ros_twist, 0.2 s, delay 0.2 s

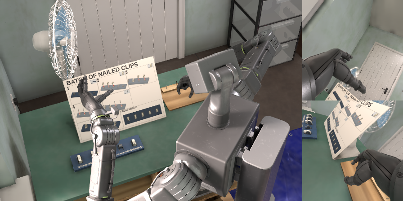R 391 -440 101, -2 30 -95, 100 8 0, 26, tips 12 12 104, 13 66 105, 5 37 62, -9 34 55, -18 33 50. L 482 35 526, 28 -96 -5, -89 -24 -38, 81, tips 13 10 103, 18 -89 104, 3 -89 105, -11 -90 102, -24 -88 86. Base. Camera -256 835 1550, 38 -58 -72, -86 -51 -4

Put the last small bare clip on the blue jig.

right_twist: {linear: {x: -0.041, y: -0.211, z: -0.026}, angular: {x: -0.13, y: -0.03, z: 0.46}}
right_gripper: {position: 0.026}
right_thumb: {thumb_x: 0.000, thumb_y: 0.000, thumb_z: 0.000}
right_index: {index_x: 0.000, index_y: 0.000, index_z: 0.000}
right_middle: {middle_x: 0.000, middle_y: 0.000, middle_z: 0.000}
right_ring: {ring_x: 0.000, ring_y: 0.000, ring_z: 0.000}
right_little: {little_x: 0.000, little_y: 0.000, little_z: 0.000}
left_twist: {linear: {x: 0.000, y: 0.000, z: 0.000}, angular: {x: 0.00, y: 0.00, z: 0.00}}
left_gripper: {position: 0.081}
left_thumb: {thumb_x: 0.000, thumb_y: 0.000, thumb_z: 0.000}
left_index: {index_x: 0.000, index_y: 0.000, index_z: 0.000}
left_middle: {middle_x: 0.000, middle_y: 0.000, middle_z: 0.000}
left_ring: {ring_x: 0.000, ring_y: 0.000, ring_z: 0.000}
left_little: {little_x: 0.000, little_y: 0.000, little_z: 0.000}
cmd_vel: {linear: {x: 0.000, y: 0.000}, angular: {z: 0.00}}
